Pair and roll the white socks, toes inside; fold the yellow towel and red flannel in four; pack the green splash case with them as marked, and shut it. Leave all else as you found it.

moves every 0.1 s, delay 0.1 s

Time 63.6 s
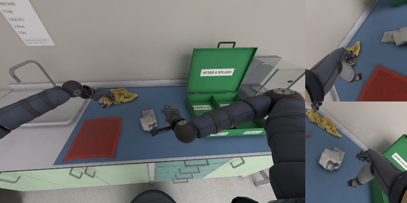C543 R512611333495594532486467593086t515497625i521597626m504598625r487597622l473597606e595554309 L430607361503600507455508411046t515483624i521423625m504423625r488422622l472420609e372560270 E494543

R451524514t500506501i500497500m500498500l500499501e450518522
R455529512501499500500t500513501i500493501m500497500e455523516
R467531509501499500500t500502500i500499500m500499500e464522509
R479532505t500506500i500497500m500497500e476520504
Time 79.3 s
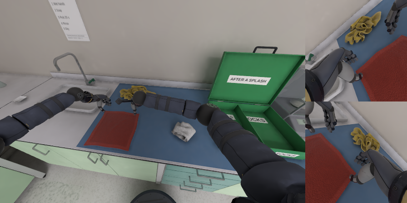C543 R467628364488599498474499597047t515516624i521578625m504578625r487578622l473580610e556579314 L418627371512599497470501405046t515483624i521423625m504423625r488422622l472420609e378568275 E494543

R500523500 L500524500
R500521500 L500521500
R501514500 L500514500e502503501
R500507499 L500507499
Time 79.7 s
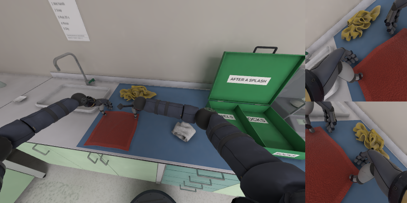C543 R467635364488599498474499597046t515516624i521578625m504578625r487578622l473580610e556583313 L418635371512599497470501405046t515483624i521423625m504423625r488422622l472420609e379572275 E494543

R501503499r500497500l500497500 L500503499r500503500l500503500
Rt500504500i500497500m500498500r500494500l500493500 L500503499t501495500i500503500m500501500r500506500l500506500
R500504499t500502500m500496500r500497500l500499500 L500503499t501497500m500503500r500503500l500503500
R501503498t500504500m500498500r500496500l500496500 L499503498t501496500i500502500m500501500r500503500l500503500
